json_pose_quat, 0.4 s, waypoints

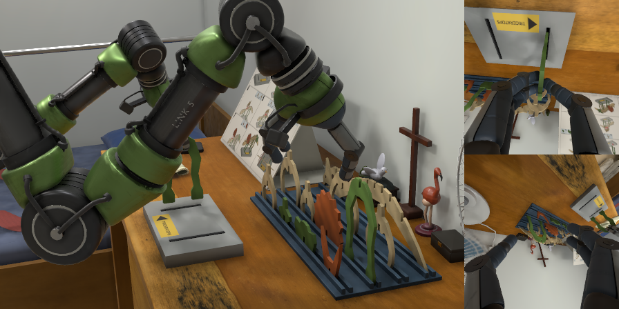R 537 -297 292, 22 46 -86, -68 70 20, 80, tips 0 -49 145, 12 48 147, -12 48 147. L 454 223 172, 29 -7 -96, 5 100 -6, 1, tips 0 9 145, 12 -9 146, -12 -9 147. Base. Camera 206 -1095 593, 25 91 -32, 96 -28 -4
{"right": {"position": [0.537, -0.297, 0.292], "rotation": [0.193, -0.338, 0.903, 0.184], "gripper": 0.080, "thumb": [0.000, -0.049, 0.145], "index": [0.012, 0.048, 0.147], "middle": [-0.012, 0.048, 0.147]}, "left": {"position": [0.454, 0.223, 0.172], "rotation": [0.145, 0.022, 0.989, -0.033], "gripper": 0.001, "thumb": [0.000, 0.009, 0.145], "index": [0.012, -0.009, 0.146], "middle": [-0.012, -0.009, 0.147]}, "base": [0.000, 0.000, 0.000]}

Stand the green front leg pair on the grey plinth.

{"right": {"thumb": [0.000, -0.049, 0.146]}, "left": {"position": [0.448, 0.224, 0.162], "rotation": [0.143, 0.010, 0.989, -0.034], "gripper": 0.000, "thumb": [0.000, -0.002, 0.141], "index": [0.012, 0.002, 0.142], "middle": [-0.012, 0.002, 0.142]}}
